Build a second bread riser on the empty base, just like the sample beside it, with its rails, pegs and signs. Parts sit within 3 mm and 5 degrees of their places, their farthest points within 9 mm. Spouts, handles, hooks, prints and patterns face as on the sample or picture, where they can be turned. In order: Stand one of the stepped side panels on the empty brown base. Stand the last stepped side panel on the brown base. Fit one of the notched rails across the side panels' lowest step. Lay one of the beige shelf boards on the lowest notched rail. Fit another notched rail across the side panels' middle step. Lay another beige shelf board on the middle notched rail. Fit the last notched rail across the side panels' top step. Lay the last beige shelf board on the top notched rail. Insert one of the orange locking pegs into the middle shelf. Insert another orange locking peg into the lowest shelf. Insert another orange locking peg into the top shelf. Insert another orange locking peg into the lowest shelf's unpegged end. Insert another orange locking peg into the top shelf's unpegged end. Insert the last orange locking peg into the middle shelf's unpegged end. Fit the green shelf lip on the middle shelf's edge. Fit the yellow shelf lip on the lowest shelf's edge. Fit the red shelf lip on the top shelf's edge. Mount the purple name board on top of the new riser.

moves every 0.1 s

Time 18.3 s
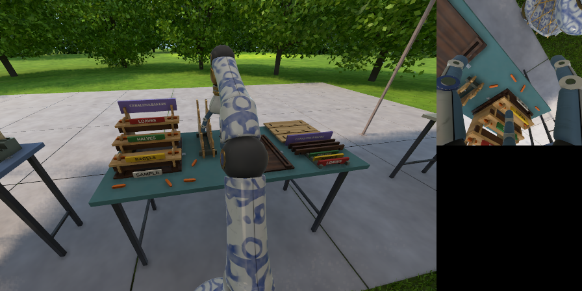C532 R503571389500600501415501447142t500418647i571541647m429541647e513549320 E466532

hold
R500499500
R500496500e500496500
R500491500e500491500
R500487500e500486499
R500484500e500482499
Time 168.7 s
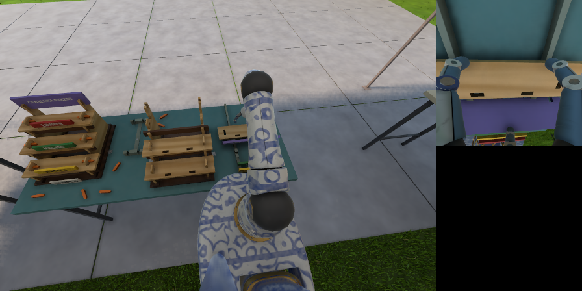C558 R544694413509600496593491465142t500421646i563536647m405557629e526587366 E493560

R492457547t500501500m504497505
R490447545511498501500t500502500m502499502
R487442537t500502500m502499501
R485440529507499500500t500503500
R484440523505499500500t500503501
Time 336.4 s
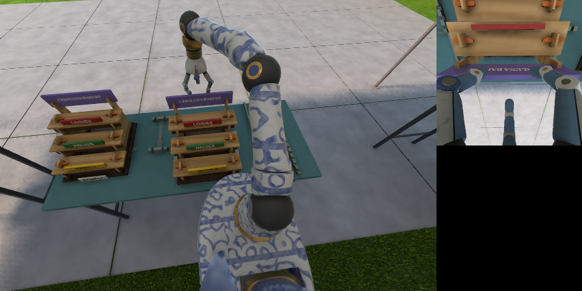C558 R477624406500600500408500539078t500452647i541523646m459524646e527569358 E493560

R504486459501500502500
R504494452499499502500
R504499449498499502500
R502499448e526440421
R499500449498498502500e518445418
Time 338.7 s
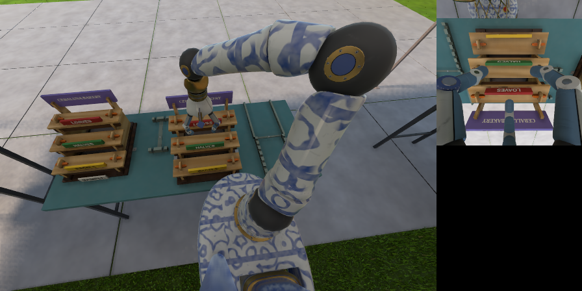C558 R483625353500600500408500540079t500453647i541524646m459524646e543539323 E493560

R480511519496509502500t500512500i490494500m510494500e480481460
R478509518495512503500t500512500i490494500m510494500
R478508517495513503500t500512500i490494500m510494500
R480508517495514504500t500512500i490494500m510494500
R483507517496516504500t500512500i490494500m510494500e498484467
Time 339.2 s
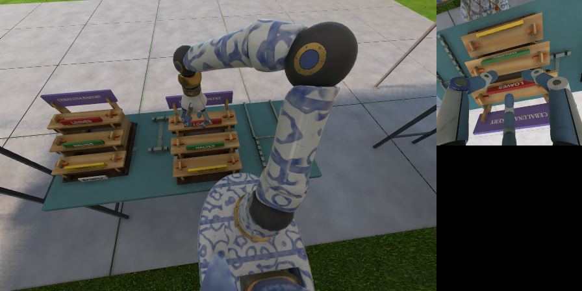C558 R478628362500600500422501563044t500471647i527515646m473515646e536542330 E493560

R483507516496517503500t500512500i490494500m510494500
R482506517496518503500t500512500i490494500m510494500
R483505519497522503500i489494500m510494500
R484507521497525503500t500505500i495498500m506497500
R483508522497527502500t500503500i495497500m505497500
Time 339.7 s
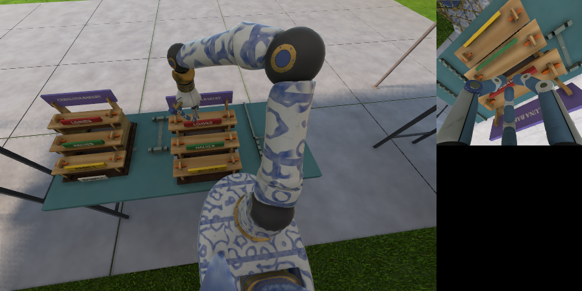C558 R471630370500600499453501588012t500487647i513507647m487507647e530547338 E493560

R482508523497529501500t500503498i496498498m503498498
R482508522497529501500t500509496i489494494m510494494
R482508522498527501500t500502499i498499499m502499499
R483507522499524501500t500504498i494497497m506497497e498480475
R483505523500522502500t500499500i500499500m500500501e501478475
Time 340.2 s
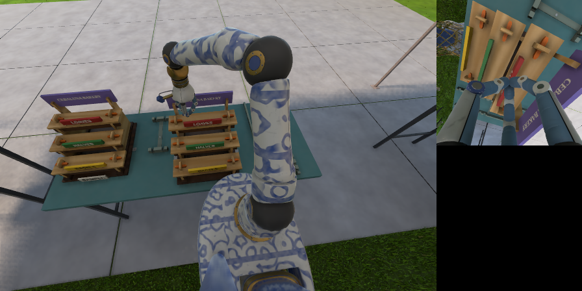C558 R465635380500600496504503600001t500492645i507504644m493504644e521554345 E493560

R483503524500520502500t500502500i497498499m503498499
R483502525500518502500t500500501i500500501m501500500
R483502526501517502500t500502500i497499499m503499499
R483503528501517502500t500497501i502501502m498501502
R482504529501517503500
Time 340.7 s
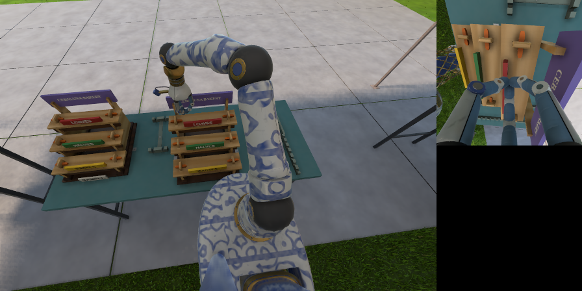C558 R460639386500600496534504594001t500492646i507504645m493504645e514561350 E493560

R483507529502515503500t500498501i502501501m498501501
R485510528503513503500
R487510525
R489508521
R491505520
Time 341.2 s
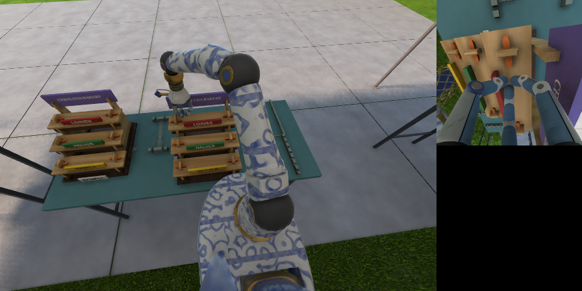C558 R457649391500600496551503586006t500489647i509505647m491505646e510567353 E493560

R491502519
R491497519
hold
hold
hold
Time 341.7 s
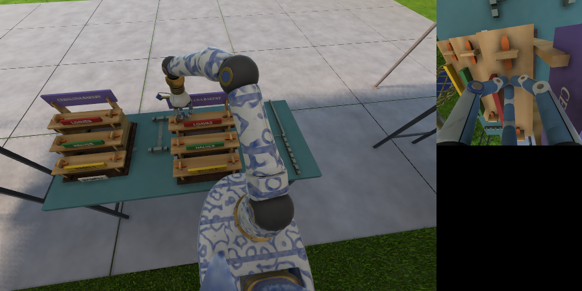C558 R457652391500600496551504586006t500489647i509505647m491505646e510568354 E493560

R490494519503503503500
R490499520
R490502520
R489503520
R487499519
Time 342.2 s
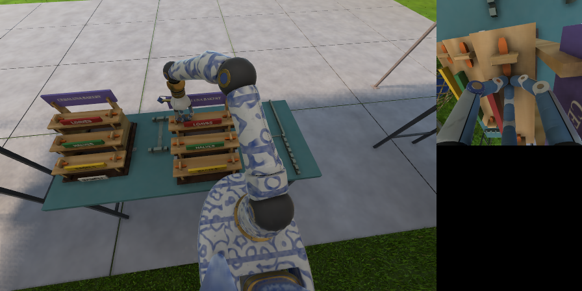C558 R456658391500600496552503586006t500489647i509505647m491505646e509570355 E493560

R485492519
hold
R489489521
R490489521
Re514460475
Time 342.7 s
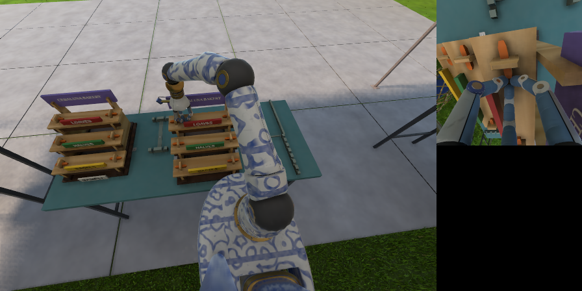C558 R455658391500600496552503586006t500489647i509505647m491505646e508571355 E493560

hold
hold
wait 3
R491489519
hold
hold
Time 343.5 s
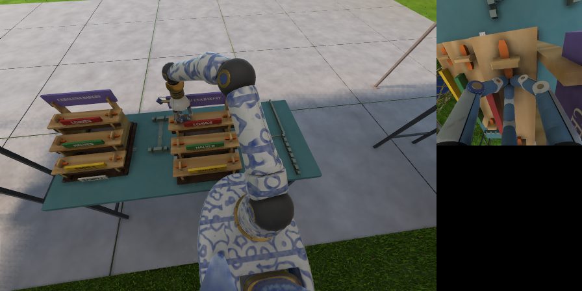C558 R455658391500600496552503586006t500489647i509505647m491505646e509571356 E493560

hold
R492487519t500494500i505503500m495503500
R494486519t500489500i510506500m490506500
R494482518t500485500i514508500m486508500
R492476517t500483500i515509501m485509501
R493468515502497503500t500483499i516509500m484509500
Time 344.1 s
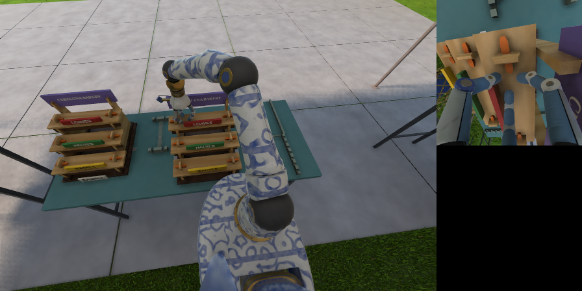C558 R456656391500600496552503586031t500476647i520511646m480512646e510569355 E493560

R495461512502492503500t500483500i516509500m484509500
R498458506502485503500t500485500i515508500m485508500
R501459500502478503500t500490500i510506500
R501464500501477503500m495503500
R501469500501477502500
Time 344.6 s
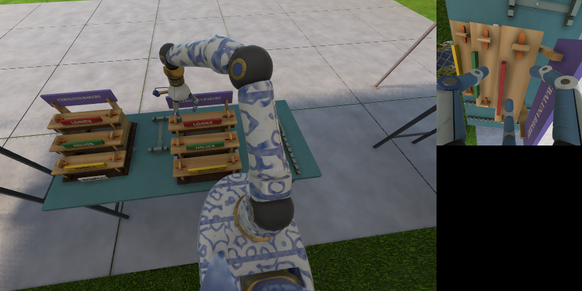C558 R459638387499600498522503597078t500453647i541524647m459523647e516560350 E493560

R502472499500476502500
R505474496500473502500e528453456
R510481488500470502500e531452451
R513488481499469502500e532451445
R515492476499468502500
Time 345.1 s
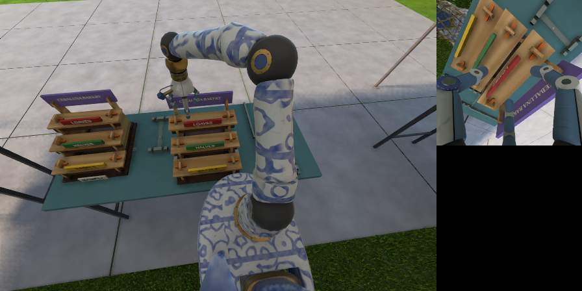C558 R466627379499600499470501595080t500452646i542524647m459524647e525552343 E493560

R514493477499469502500
R513495478498470502500
R512497479497472503500
R509498481497476504500
R505500479497477504500
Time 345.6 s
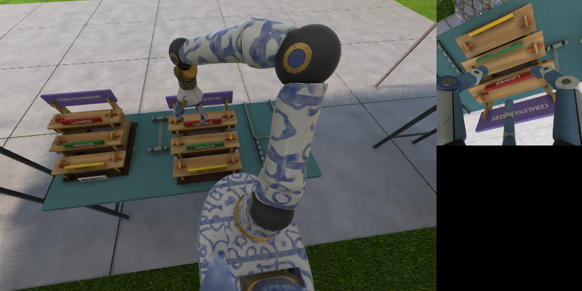C558 R474625367499600500428500569080t500452646i542524647m459524647e534543332 E493560

R507503477497476503500
R510505479497476502500
R505507484497482501500e502471430
R500510494497491500500e498477441
R495510504496496499500e493480448
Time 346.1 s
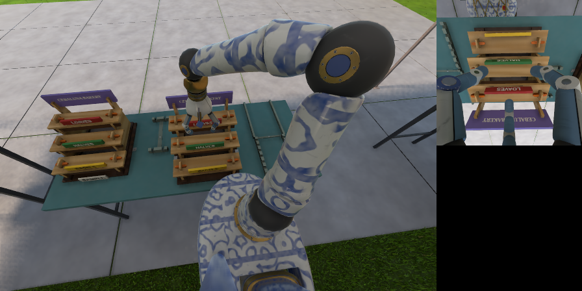C558 R483625353499600502408498540080t500452646i542524647m459524647e542538321 E493560

R492510508e487481452
Re485481453
R489511510497500499500
hold
hold
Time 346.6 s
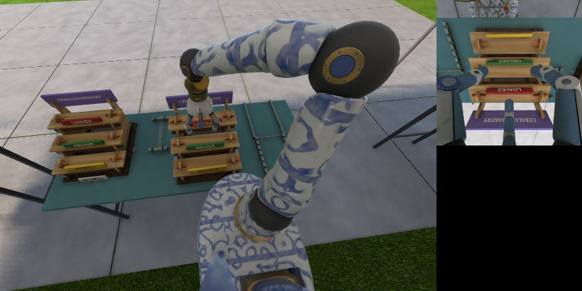C558 R484625353500600501408499540080t500452646i542524647m459524647e542538321 E493560

hold
hold
hold
hold
hold
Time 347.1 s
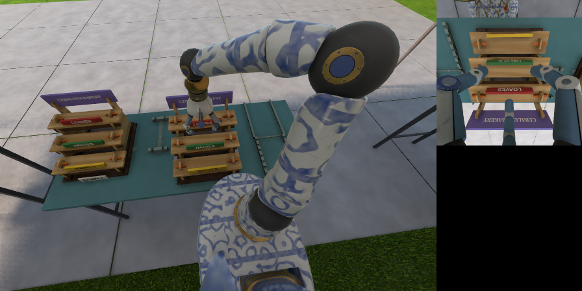C558 R484625353500600501408499540080t500452646i542524647m459524647e542538321 E493560

hold
hold
hold
hold
hold
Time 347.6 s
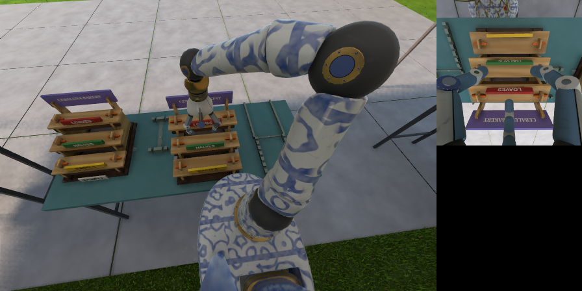C558 R484625353500600501408499540080t500452646i542524647m459524647e542538321 E493560

done
